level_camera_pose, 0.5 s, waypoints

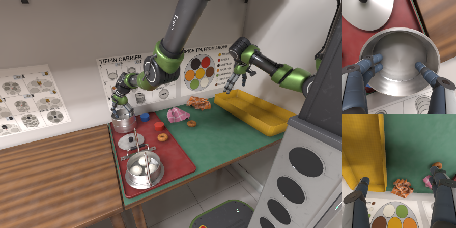R 354 336 858, -7 98 16, -84 3 -55, 126, tips 0 -75 146, 12 74 147, -12 74 147. L -306 485 827, 0 100 0, -98 0 20, 69, tips 0 44 145, 12 -43 146, -12 -42 147. Base. Camera 570, -2 50 87, 100 4 0
R588584465493598516416503445126t500500500i500500500m500500500 L423621457500600500402500520069t500500500i500500500m500500500 B500500500

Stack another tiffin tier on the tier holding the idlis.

L424623457500600500402500519069
